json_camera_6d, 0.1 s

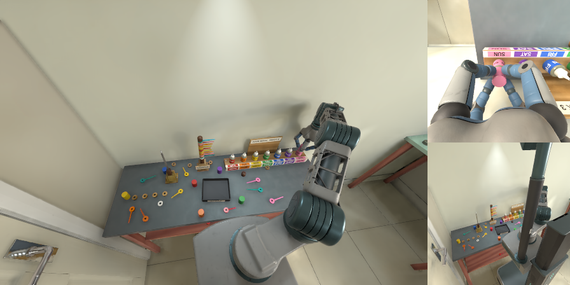R 539 27 907, 0 68 74, -80 -45 41, 25, tips 0 -20 156, 21 0 157, 0 24 157, -22 0 158. Base. Camera 788, 0 -68 -73
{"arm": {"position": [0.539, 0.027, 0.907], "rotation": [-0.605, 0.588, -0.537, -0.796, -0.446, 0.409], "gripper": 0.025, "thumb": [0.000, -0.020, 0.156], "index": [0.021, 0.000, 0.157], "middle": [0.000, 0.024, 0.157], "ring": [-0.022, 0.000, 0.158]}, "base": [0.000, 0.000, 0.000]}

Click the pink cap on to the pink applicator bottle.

{"arm": {"position": [0.539, 0.028, 0.909], "rotation": [-0.604, 0.587, -0.538, -0.797, -0.442, 0.412], "gripper": 0.031, "thumb": [0.000, -0.023, 0.155], "index": [0.024, 0.000, 0.157], "middle": [0.000, 0.028, 0.157], "ring": [-0.026, 0.000, 0.157]}, "base": [0.000, 0.000, 0.000]}
